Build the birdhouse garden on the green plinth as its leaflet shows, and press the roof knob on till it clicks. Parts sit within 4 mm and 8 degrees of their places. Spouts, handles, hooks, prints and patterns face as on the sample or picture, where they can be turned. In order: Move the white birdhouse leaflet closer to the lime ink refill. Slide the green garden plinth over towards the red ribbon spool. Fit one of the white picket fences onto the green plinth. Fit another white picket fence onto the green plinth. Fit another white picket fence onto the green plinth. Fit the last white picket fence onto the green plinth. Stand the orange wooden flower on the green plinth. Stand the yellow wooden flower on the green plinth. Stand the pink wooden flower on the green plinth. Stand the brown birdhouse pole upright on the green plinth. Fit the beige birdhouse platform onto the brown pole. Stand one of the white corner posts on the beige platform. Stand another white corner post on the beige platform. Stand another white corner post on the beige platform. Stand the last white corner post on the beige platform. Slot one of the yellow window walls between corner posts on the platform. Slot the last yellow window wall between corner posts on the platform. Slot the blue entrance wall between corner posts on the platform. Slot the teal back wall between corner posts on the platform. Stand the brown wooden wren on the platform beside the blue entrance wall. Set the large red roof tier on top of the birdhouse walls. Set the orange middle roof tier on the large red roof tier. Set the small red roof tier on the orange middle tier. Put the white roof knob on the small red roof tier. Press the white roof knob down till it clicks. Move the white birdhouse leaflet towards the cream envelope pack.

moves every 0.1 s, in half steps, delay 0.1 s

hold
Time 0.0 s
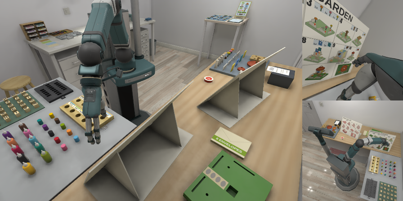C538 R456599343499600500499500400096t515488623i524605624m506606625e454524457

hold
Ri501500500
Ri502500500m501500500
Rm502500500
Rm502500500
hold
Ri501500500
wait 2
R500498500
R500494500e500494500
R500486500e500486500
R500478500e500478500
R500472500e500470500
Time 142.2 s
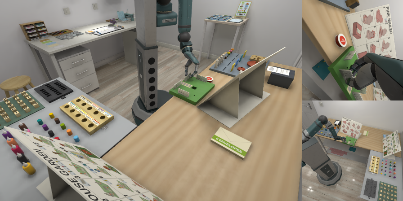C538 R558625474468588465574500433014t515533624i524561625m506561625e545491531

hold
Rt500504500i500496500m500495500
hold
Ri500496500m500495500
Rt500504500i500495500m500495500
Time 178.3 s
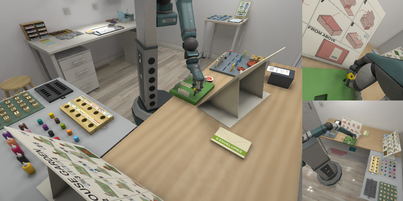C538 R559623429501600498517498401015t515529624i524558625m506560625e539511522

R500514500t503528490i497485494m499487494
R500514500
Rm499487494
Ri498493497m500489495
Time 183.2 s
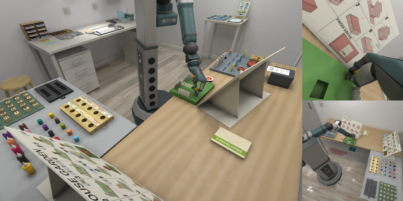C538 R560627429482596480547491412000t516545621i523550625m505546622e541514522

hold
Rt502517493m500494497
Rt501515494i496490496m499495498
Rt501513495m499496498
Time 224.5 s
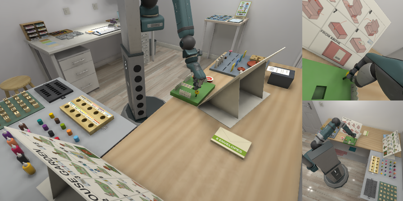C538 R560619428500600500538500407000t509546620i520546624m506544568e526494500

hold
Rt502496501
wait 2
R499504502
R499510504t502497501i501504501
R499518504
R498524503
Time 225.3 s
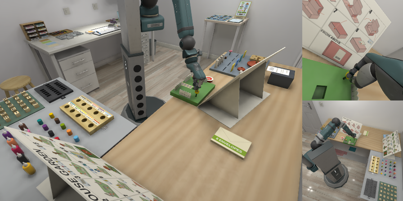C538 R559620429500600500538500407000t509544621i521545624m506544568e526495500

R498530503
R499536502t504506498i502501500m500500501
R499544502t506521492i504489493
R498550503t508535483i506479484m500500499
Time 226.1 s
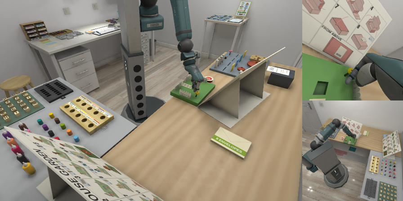C538 R558623429500600499537499407000t507559613i522523610m506547567e526497499

R511490499t510515494i502495496m500500498
R513482500i503490491
R510484500t509514493i502494495m500500498
Rt506506497i500503503m500500497
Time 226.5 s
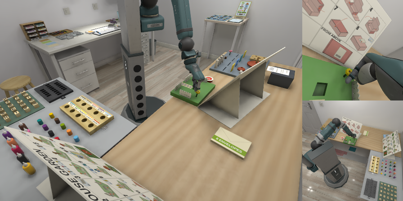C538 R559620429500600500538500407000t510560615i522524611m506549568e526494500

R502498501t505498501i499511507m500500497
Rt504491504i499515509m500500497
Rt503484507i498520510m500500497
Rt503485506i499520510m500497500
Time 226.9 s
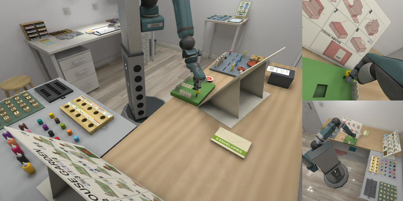C538 R559620429500600500538500407000t510558616i520530616m506550566e526494500

R499500502t503487505m501495501
R497492508m501495501
R494484513t503493502i501508503m500497501
R495480516m500498501
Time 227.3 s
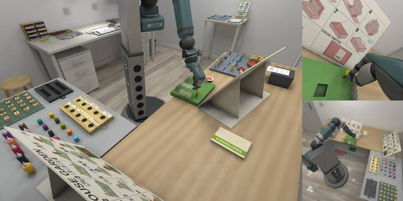C538 R559619430500600500538500407000t509549620i520541622m507545566e526492501

R494484513t503494502
R497490508i501507503m500500501
Rt502495502m500500501
Ri501506502
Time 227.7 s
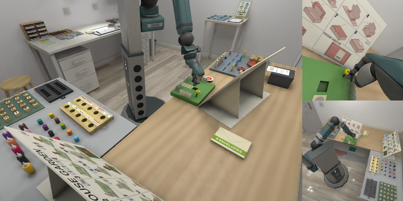C538 R558616432500600500538500407000t509547620i520544623m506544567e525489502

hold
Rt502496501i501505502
hold
Rt501499500i501503501
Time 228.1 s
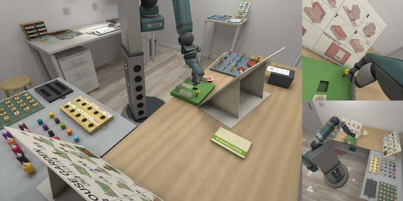C538 R558616432500600500538500407000t510545620i521548625m506544568e525489502

Rt500493502i501507502m500499504
Rt500479505i502524504m499502524
Rt501457504i503540503m498521547
Rt502451500i503546498m500555551
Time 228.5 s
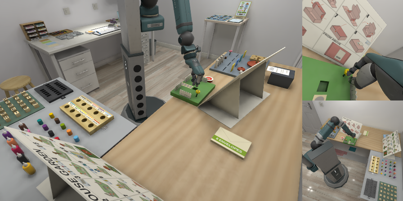C538 R558616432500600500538500407006t510532624i523563629m506542582e525489502

Rt503463497i502532496m501554533
Rt503481497m502538511
Rt502492498i500508497m501518500
Rt501497499m500510499
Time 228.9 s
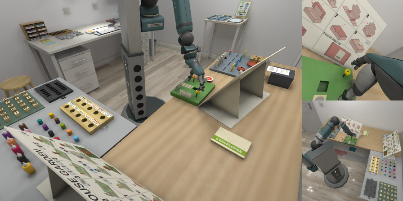C538 R558616432500600500538500407096t513489623i526602626m506598626e525489502

Rt501505501i499499500m500497499
Rt501518501i499490500m500488500
Rm500487500
Rt501515501m500487501
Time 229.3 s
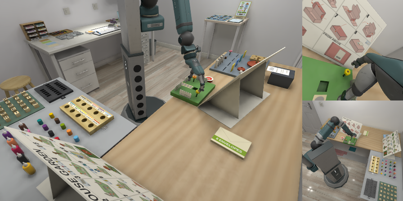C538 R558616432500600500538500407082t514498624i524595627m506595625e525489502

Rt501514500i500493499m500488500
Rt500514501i500489500m500488500
Rt500512500i500488500m500488500
Rt500509500i500488500m500493500
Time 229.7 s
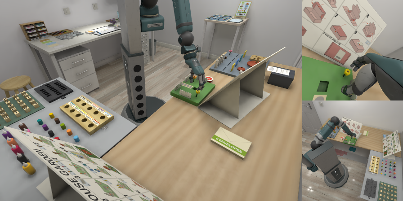C538 R558616432500600500538500407052t515515624i524584626m506580625e525489502

Rt500502500i500489500m500495500
Rt500502500i500495500m500496500
Rt500499500i500499500m500498500
Rt500505499i500498499m500496499
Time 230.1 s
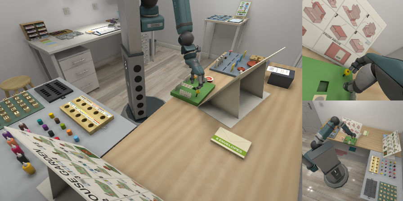C538 R558616432500600500538500407038t515520624i524574626m506573625e525489502

Rt500501500i500498500m500499500
Rt500504499i500496499m500498499
Rt500499500i500499500m500501500
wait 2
R504502495496492505500
R509504492493482509500i500501500
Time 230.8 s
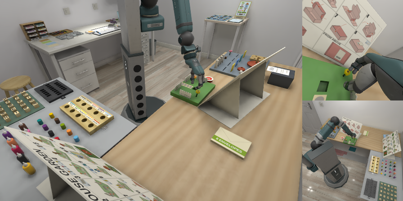C538 R558616432500600500538500408035t515522624i524571625m506572625e525490502

R512506489490476515500
R513504487489474517500
R513504487489472517500
R512506489489474517500
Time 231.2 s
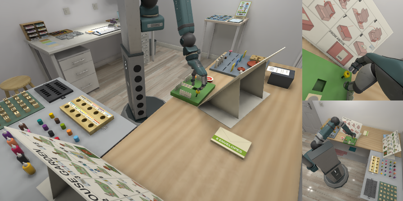C538 R560617429490599492554499416035t515522624i524572625m506572625e527492502

R509506489492478514500
R507504491491482511500
R507502495494488508500
R504502498498494503500
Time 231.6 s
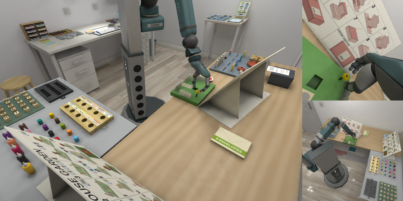C538 R561618427482597484567500425035t515522624i524572625m506572625e528494501

R501500498499498502500
R500500500
hold
hold
hold
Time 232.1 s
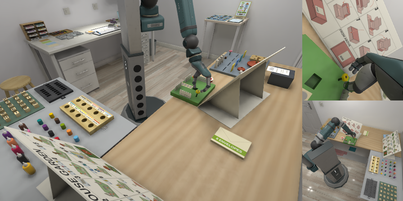C538 R562618427481597483568500427035t515522624i524572625m506572625e528494501

R502510501
R500518503
R500522503
R502518501500498500500
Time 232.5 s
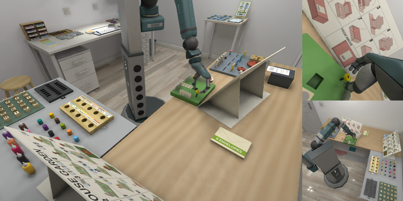C538 R562621427481597483568500427035t515522624i524572625m506572625e529496500

R502512501
hold
R500500500500500500500
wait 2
Rt500504500i500496500m500496500
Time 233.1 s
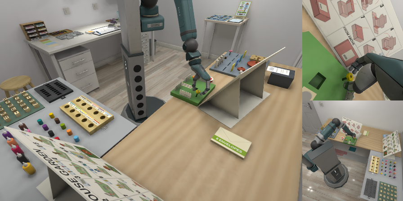C538 R562623427481597483568500427035t515522624i524572625m506572625e529498500

hold
Ri500496500m500496500
Rt500503500i500496500m500496500
Rt500503500i500496500m500496500
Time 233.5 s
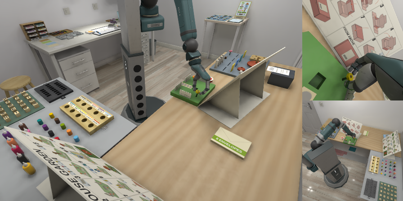C538 R562623427481597483568500427027t515526624i524567625m506567625e529498500

Ri500496500m500496500
Rt500503500i500496500m500496500
Rt500503500i500496500m500496500
Rt500503500i500496500m500496500
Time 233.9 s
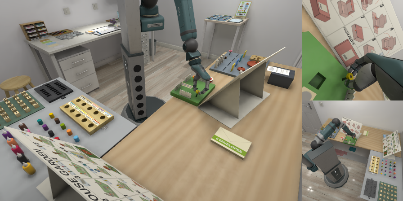C538 R562623427481597483568500427019t515528624i524562625m506563625e529498500

Rt500499500i500496500m500501500
Ri500496500
Rt500501500i499500500m500499500
Rt500506499i499499499m500496499
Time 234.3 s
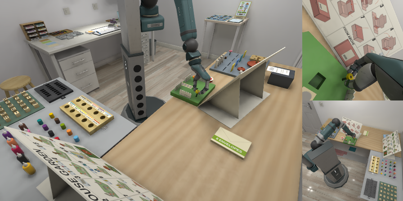C538 R562623427481597483568500427019t515527624i524559625m506563625e529498500

hold
Rt500505499
Ri500498500
Rt500505499
hold
Rt500506499m500496499
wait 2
R498500499502506497500t500507498
R498500499506512492500
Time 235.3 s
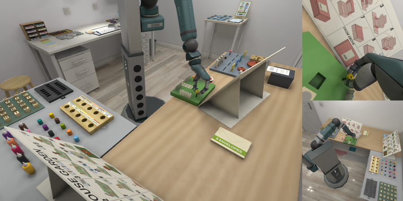C538 R562623427481597483568500427016t515529624i524559625m506562626e529498500

R497500498509518489500i500498499
R494500498510522487500
R494500498510526485500
R494500498511528483500
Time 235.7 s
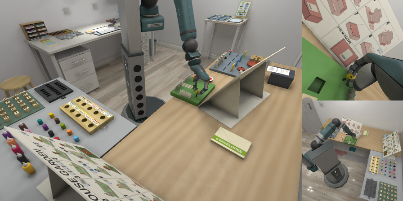C538 R561623427488599491557500418016t515530624i524559625m506562626e528498499

R494500498511528483500
R494500498508526483500
R494500501507524485500
R494502501507522485500
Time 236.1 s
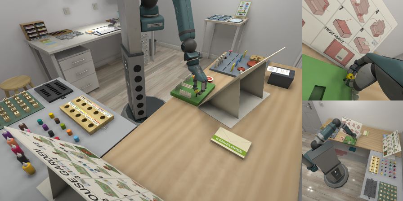C538 R561623427499600499540500408016t515530624i524559625m506562626e527498499

R497502500506518489500
R497502500503512492500t501505499i499499500
R497500500501506496500t501506499m500495498
Ri499498500
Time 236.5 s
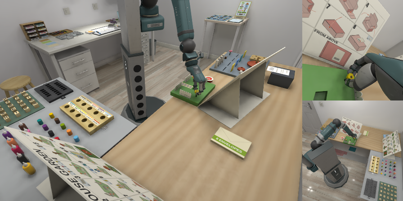C538 R560623427507600502529500404016t515530624i524559625m506562626e526498498

Rt501508498
hold
Ri500498499
hold
Rt500505499m500496499
Rt500502500i500499500m500499500
